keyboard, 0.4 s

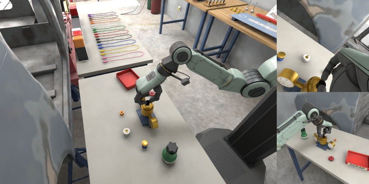R 40 534 437, 0 100 0, -97 0 -24, 5, tips 23 37 129, 25 69 131, 8 54 76, -14 51 67. Camera 642, 0 73 69, 100 0 0

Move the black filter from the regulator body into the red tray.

> a7 r19 w20 e4 x5
